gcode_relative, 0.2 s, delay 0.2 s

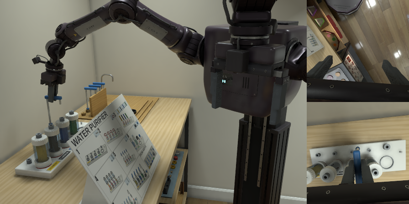R 467 -645 1007, 11 -17 -98, -83 -55 0, 13. L 462 221 1178, 0 0 -100, 0 100 0, 110. Base. Camera 925 478 1363, -64 -70 -32, -73 68 -2

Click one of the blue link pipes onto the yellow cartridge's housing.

T1 G91 G1 X38.3 Y31.0 Z-2.3 A0.3 B-0.2 C0.5 S0.3
